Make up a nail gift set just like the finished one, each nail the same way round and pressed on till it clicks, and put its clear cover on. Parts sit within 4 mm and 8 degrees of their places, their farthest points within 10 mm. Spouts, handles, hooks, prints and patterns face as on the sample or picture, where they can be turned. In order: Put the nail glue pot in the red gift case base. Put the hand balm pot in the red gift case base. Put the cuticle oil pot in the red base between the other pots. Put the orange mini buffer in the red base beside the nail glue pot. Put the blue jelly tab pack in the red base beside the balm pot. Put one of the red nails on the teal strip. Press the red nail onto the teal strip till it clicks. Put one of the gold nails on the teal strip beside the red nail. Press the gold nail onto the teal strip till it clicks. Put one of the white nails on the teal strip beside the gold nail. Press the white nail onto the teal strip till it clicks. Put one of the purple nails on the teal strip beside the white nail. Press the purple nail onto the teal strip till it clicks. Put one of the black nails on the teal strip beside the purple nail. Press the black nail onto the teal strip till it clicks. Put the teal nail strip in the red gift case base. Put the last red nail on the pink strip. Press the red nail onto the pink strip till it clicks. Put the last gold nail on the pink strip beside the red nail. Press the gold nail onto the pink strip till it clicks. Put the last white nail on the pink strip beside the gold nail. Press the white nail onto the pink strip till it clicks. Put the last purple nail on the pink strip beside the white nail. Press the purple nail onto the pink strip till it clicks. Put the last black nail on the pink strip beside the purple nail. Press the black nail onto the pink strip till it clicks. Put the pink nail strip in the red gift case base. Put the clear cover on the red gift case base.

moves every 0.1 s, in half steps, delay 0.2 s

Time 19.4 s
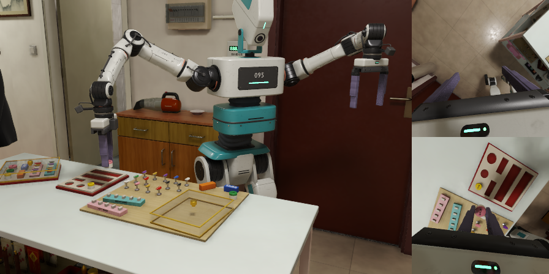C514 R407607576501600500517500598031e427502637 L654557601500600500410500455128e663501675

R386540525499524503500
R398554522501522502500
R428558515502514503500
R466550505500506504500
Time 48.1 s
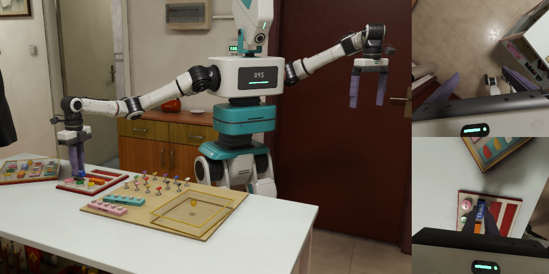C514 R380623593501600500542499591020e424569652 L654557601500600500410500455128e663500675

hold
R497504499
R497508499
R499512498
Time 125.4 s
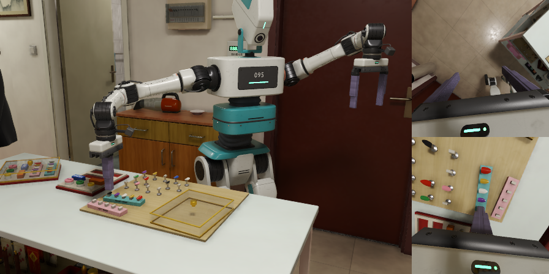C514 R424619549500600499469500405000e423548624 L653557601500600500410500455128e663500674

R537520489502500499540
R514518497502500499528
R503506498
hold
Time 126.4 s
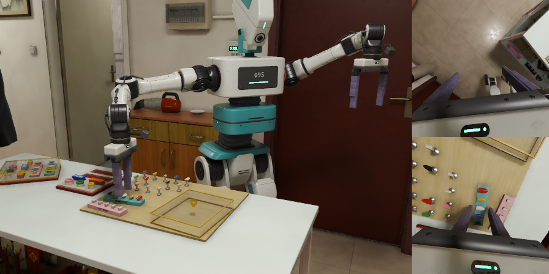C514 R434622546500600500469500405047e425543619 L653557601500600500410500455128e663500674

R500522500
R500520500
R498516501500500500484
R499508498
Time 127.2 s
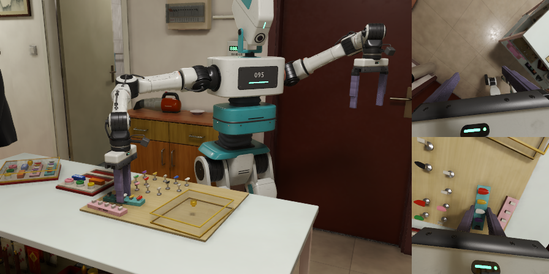C514 R434628546500600500470501405035e426541618 L653557601500600500410500455128e663500674

R500498500498500501495
R500484500
R500464500
R501434502
R497412511502500499500e494512517
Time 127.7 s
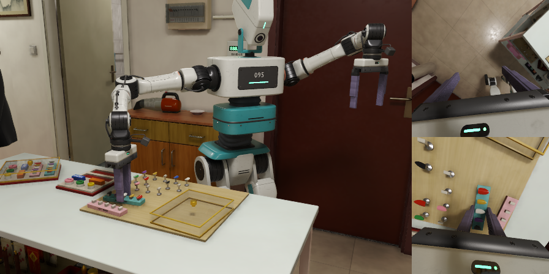C514 R434625546500600499470499405035e425544620 L653557601500600500410500455128e663500674

R479424548502502499500e487540546 L501500502
R459452587502506499500e484568575
R446474605502508499500e489574591
R445488611503506501500e495562590
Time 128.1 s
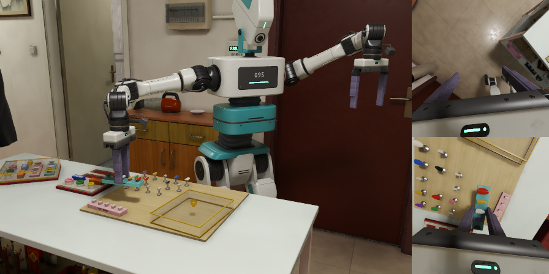C514 R431609553500600499469499405035e422553630 L654557601500600500410500455128e663500675

R446496612503506501500e500550591
R446502612503506501500
R447508614503506501500
R446514612503506501500
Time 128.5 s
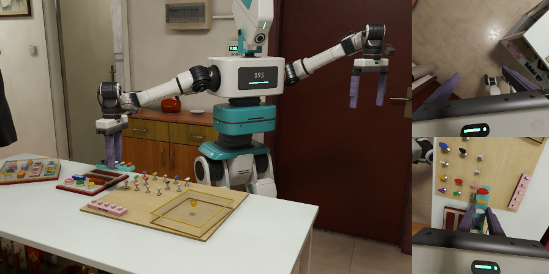C514 R419606576501600499464499407035e422565650 L654557601500600500410500455128e663500675

R447522610503506501500
R451532605503504501500
R460552584502504499500
R469566560500504500500
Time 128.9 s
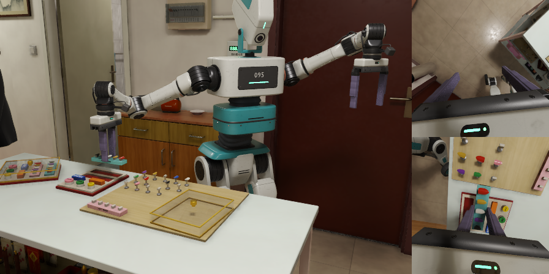C514 R406611603500600499459500409035e427571670 L654557601500600500410500455128e663500675

R485560531
R496542509501500502500
R500522500
hold
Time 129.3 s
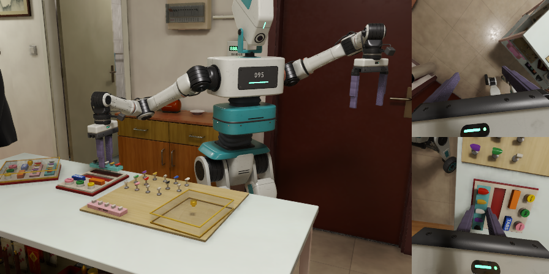C514 R402622612501600499458500409035e432575678 L654557601500600500410500455128e663500675

hold
hold
hold
R500504500
R500508500
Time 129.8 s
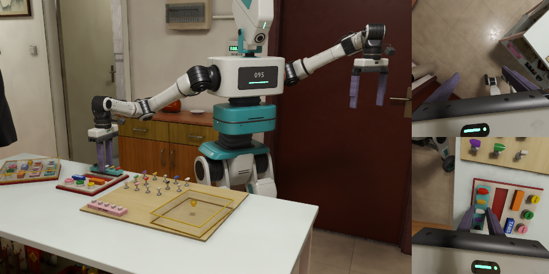C514 R402624612500600500458500409035e432575678 L654557601500600500410500455128e663500675

R500510500
R500512500
R500512500
R499508498
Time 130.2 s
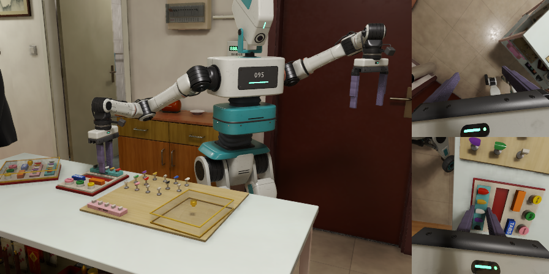C514 R402626612500600500458500409035e432575678 L654557601500600500410500455128e663500675

R499504498
hold
hold
R500504500500500500510
R500504500500500500507
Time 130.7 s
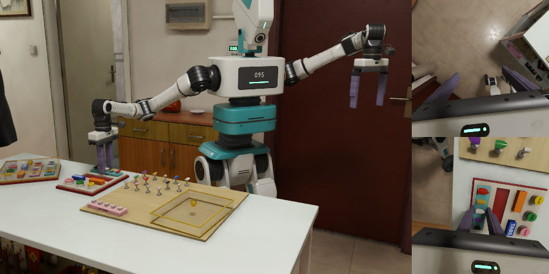C514 R402627612500600500458500409035e432576678 L654557601500600500410500455128e663500675

hold
hold
R500490500
R500476500
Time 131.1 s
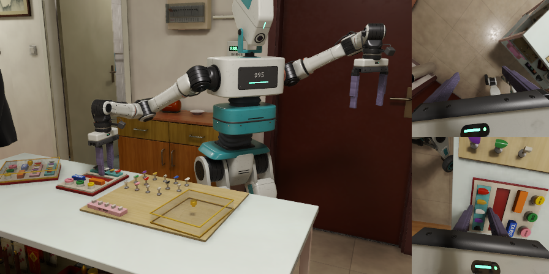C514 R402628612500600500458501409042e432576678 L654557601500600500410500455128e663500675

R503454496
R509426495
R531424483500502500500
R569450459500504500500
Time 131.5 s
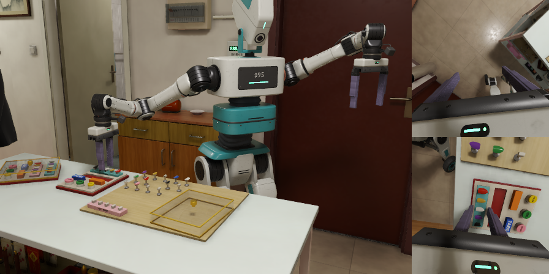C514 R402618611500600500458500409042e430573677 L654557601500600500410500455128e663500675

R594476443500506500500
R601492439500506500500e484490459
R601502439501506497500e478476460
R602512441501506497500e483484448
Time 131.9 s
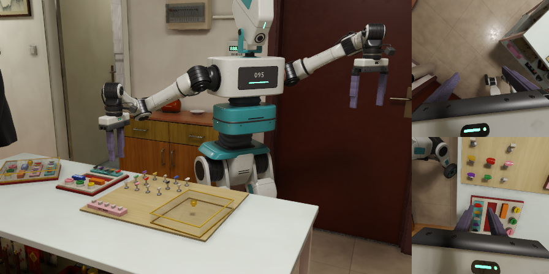C514 R420610600499600500454499411042e428572669 L654557601500600500410500455128e663500675

R599524443499506498500
R590536448499504498500
R567540460
R536536478499502498500
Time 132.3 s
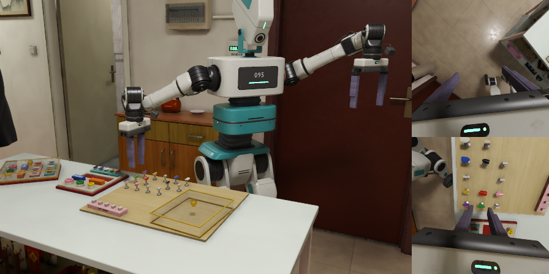C514 R442615588499600500451500413042e425570657 L654557601500600500410500455128e663500675

R513526490
R505512497
hold
hold
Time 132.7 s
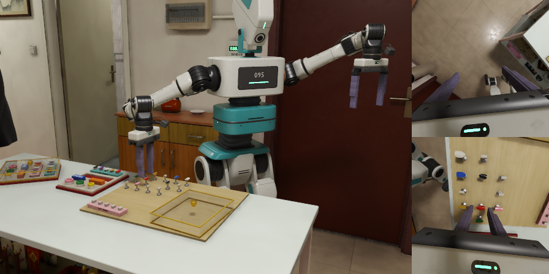C514 R447620585500600500450500413042e425571655 L653557601500600500410500455128e663500675

hold
R500508500500498500500
R500516500500496500500
R497520499500496500500
R497516499500498500482
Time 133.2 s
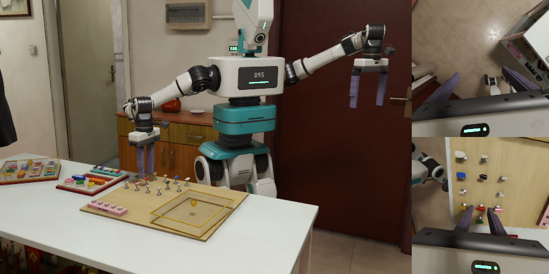C514 R447623585500600500452500412042e425571655 L654557601500600500410500455128e663500675

R501508502
hold
R500500500
hold
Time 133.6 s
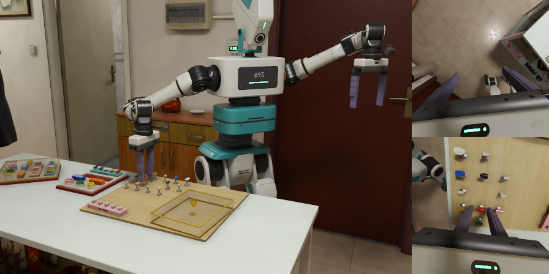C514 R447624585500600500452500412034e425571656 L654557601500600500410500455128e663500675

hold
R500498500
R501486497
R500472491
R494464460
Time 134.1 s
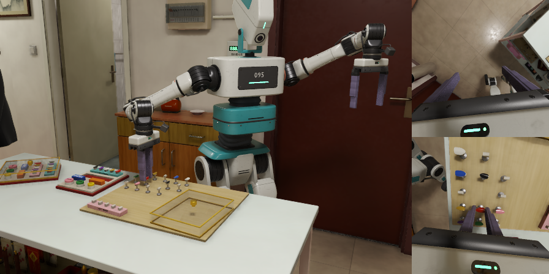C514 R446623585500600500452500412027e425571655 L654557601500600500410500455128e663500675

R487464423
R482474398
R481486387
R481494383e501424403
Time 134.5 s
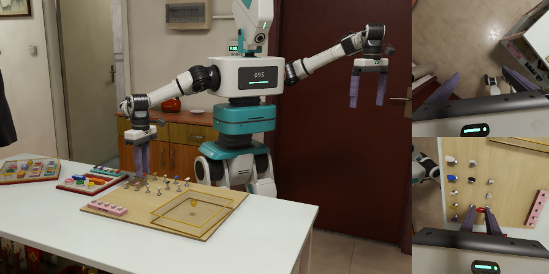C514 R443616567500600501452501412027e423564640 L654557601500600500410500455128e663500675

R481498383497502499500e508404404
R482502393
R482506405
R481510412e559378405
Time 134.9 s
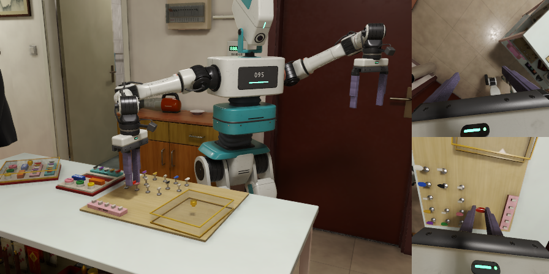C514 R440615546501600502451502413027e425543618 L654557601500600500410500455128e663500675

R482516414498502501500e585416398
R487524418e594470402
R492530440e572504435
R496530468e541514463
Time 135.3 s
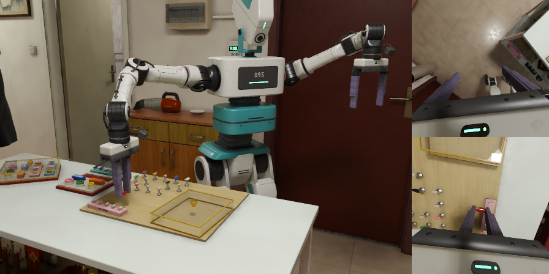C514 R436618527500600502450502413027e443525597 L654557601500600500410500455128e663500675

R498518488497500499500e519506485
Re507498496
hold
hold
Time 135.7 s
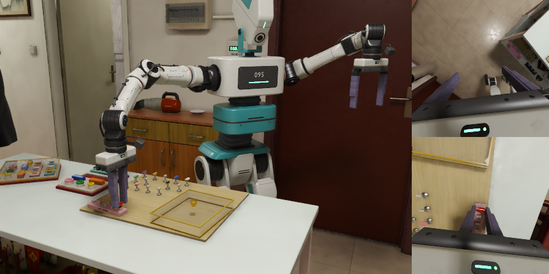C514 R436622523501600500451500413027e449526591 L654557601500600500410500455128e663500675

hold
hold
R499502503
R499502503
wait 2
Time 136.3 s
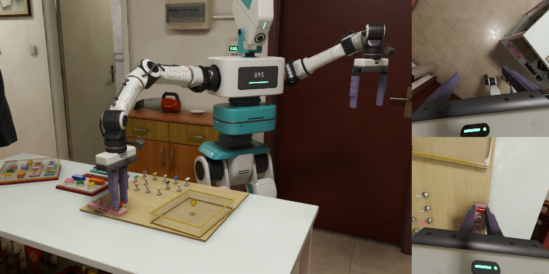C514 R436622523501600500451500413027e448526592 L654557601500600500410500455128e663500675

R500508500500498500509
R501514502e514494492
R503514501e527486483
R501508497e530488483
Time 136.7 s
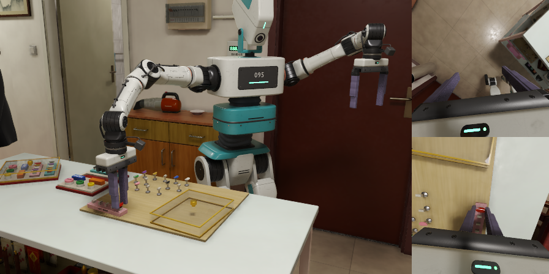C514 R436624524501600500451500413027e450526591 L653557601500600500410500455128e663500675

R496506497499500503500e517494490
R497506499498500501509e507496496
hold
R498504501500500500510
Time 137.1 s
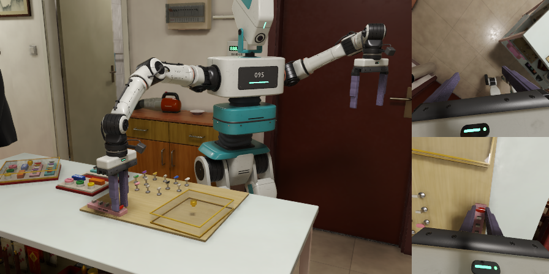C514 R436625523500600499451499413028e454524588 L654557601500600500410500455128e663500675

R498504501501500502507
hold
R501496502
R501492502502500499500
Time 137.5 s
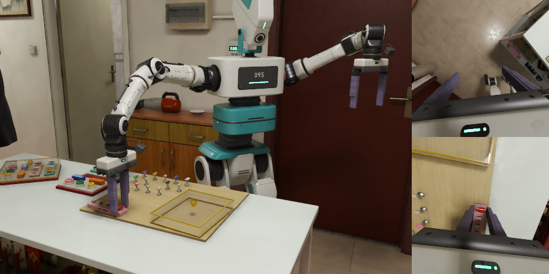C514 R435625523500600499451499413035e454524588 L654557601500600500410500455128e663500675

R500486500
R502484499e489496509
R501488502
hold
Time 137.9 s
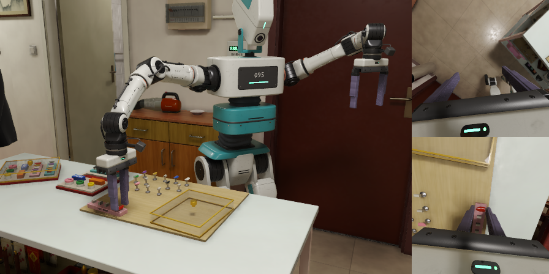C514 R436623523500600500451500413035e453523589 L654557601500600500410500455128e663500675

hold
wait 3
R501500497
hold
hold
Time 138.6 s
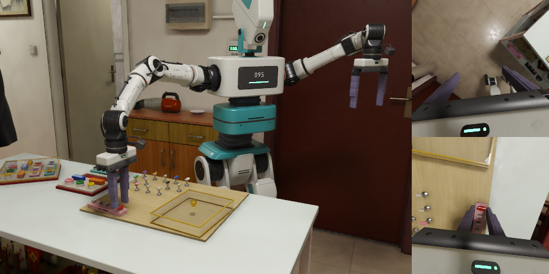C514 R436622523500600500451500413035e452523589 L654557601500600500410500455128e663500675

hold
R500498500500500500465
hold
R500500500
hold
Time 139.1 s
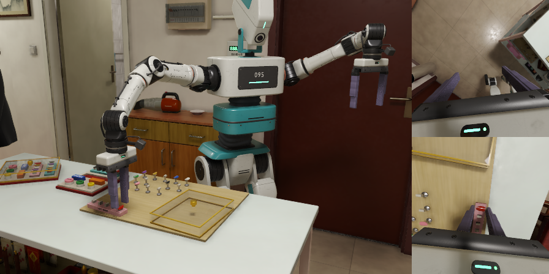C514 R436622523500600500451500413028e453523589 L654557601500600500410500455128e663500675

hold
hold
R500502500
R500504500e495506503
R500506500e493508504
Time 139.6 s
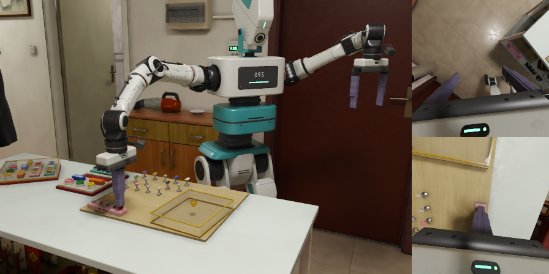C514 R436622523500600500451500413000e453523589 L654557601500600500410500455128e663500675

R500506500
hold
hold
R500500500
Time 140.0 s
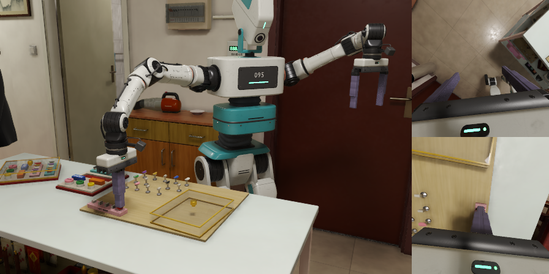C514 R436623523500600500451500413000e452525589 L654557601500600500410500455128e663500675

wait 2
R500496500
R500492500500498500537
hold
R498498501
hold
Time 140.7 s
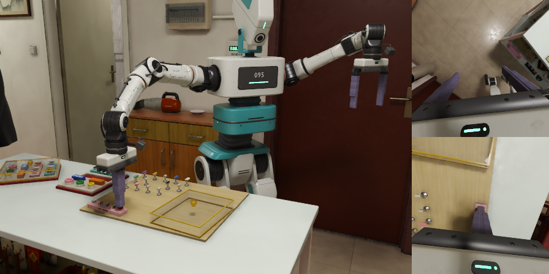C514 R436622523500600500452500412000e452524590 L654557601500600500410500455128e663500675

R500500500
hold
hold
R500508500
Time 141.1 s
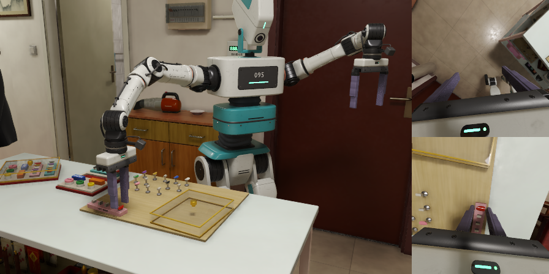C514 R436622523500600500452500412037e452524590 L654557601500600500410500455128e663500675

R500516500500500500488
hold
hold
hold
hold
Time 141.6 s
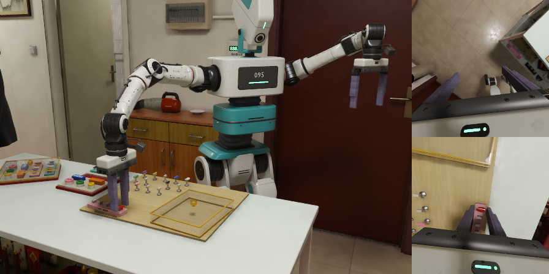C514 R436624523500600500452500412028e452525589 L654557601500600500410500455128e663500675

R500498500
R500494500500500500496
R501492502
R501492502
